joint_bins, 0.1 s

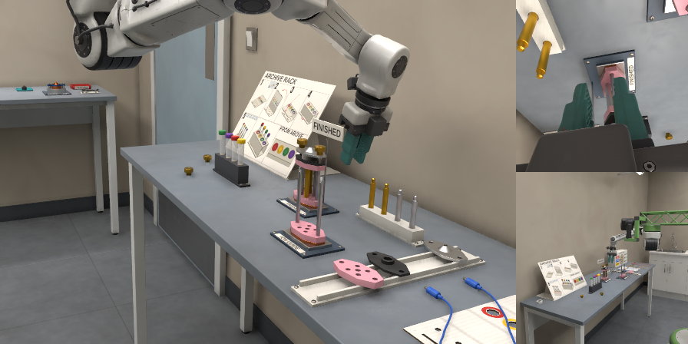R joints 67 110 -108 103 126 -61 107, 807 -170 994, -2 33 -94, -100 -7 0, 24. Torso joints 423. Base. Camera 157 -1127 1277, 39 88 -27, 92 -40 3

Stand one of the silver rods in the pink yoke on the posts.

119 127 125 116 117 122 131 65 128 128 128 128
